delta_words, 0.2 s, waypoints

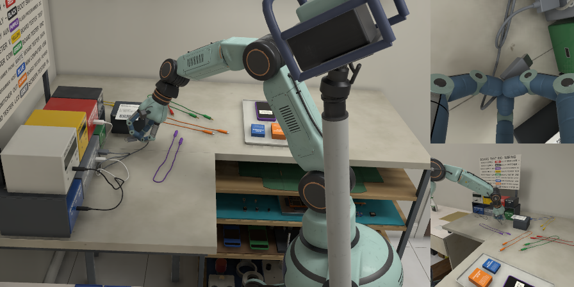R -200 779 1332, -45 89 -11, -59 -21 78, 0, tips 0 -7 132, 7 4 130, -7 8 133. Base. Camera 1683, 3 51 86, 100 -6 0

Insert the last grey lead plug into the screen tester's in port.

R left 33 down 15 away 19 tipnear 1 cw 9 tipleft 3 close 1t500509494i492495493m511490489 B500500500
